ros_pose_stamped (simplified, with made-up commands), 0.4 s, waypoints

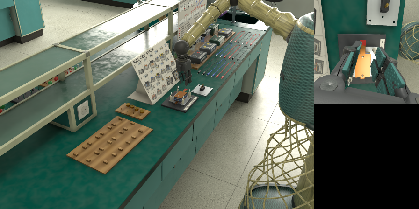R 664 -343 963, -13 -12 -98, -76 65 3, 32. Base. Camera 674 1483 1934, 8 -84 -53, -100 -9 0
pose: {position: {x: 0.6636, y: -0.3426, z: 0.9626}, orientation: {x: 0.420, y: -0.903, z: 0.026, w: 0.086}}
gripper: {position: 0.0322}
base: {forward: 0.0000, left: 0.0000, turn_left: 0.000}

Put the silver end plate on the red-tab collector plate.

pose: {position: {x: 0.5622, y: -0.4276, z: 0.9455}, orientation: {x: 0.509, y: -0.861, z: 0.003, w: 0.012}}
gripper: {position: 0.0405}
base: {forward: -0.0001, left: 0.0000, turn_left: 0.000}
